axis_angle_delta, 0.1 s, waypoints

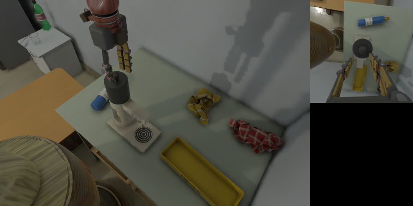R 453 66 358, 1 -2 -100, 97 24 0, 56. Camera 219 -325 801, 42 40 -81, 71 -71 2

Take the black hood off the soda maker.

position: -0.3 2.7 1.1; rotation: 0.15 0.00 -0.99 7.1
